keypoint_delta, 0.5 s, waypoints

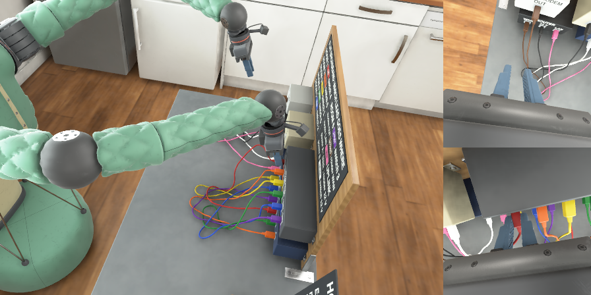R 239 763 691, 31 95 -5, -17 0 -99, 14. L 160 689 1050, 39 92 -6, -16 0 -99, 22. Camera 902, 6 72 69, 100 -8 0

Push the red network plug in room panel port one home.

R499498502502499515498499485 L499499500500501501501501501
